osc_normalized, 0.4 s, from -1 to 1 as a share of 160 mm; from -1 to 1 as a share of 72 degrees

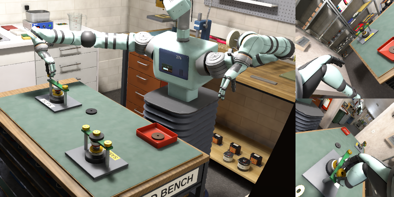R 557 -416 141, 0 0 -100, 15 99 0, 20, tips 13 23 104, 20 56 105, 5 56 105. L 397 459 282, 0 0 -100, -100 0 0, 81, tips 13 10 103, 18 -89 104, 3 -90 105. Camera 1547 996 767, -72 -57 -40, -64 76 7

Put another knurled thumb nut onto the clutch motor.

[-0.001, -0.002, -0.023, 0.000, 0.000, 0.000, 0.87, 0.000, 0.007, -0.001, 0.000, 0.000, 0.000, -0.002, -0.006, -0.001, 0.000, 0.000, 0.000, 0.000, 0.000, 0.000, -1.00, 0.000, 0.000, 0.000, 0.000, 0.000, 0.000, 0.000, 0.000, 0.000]
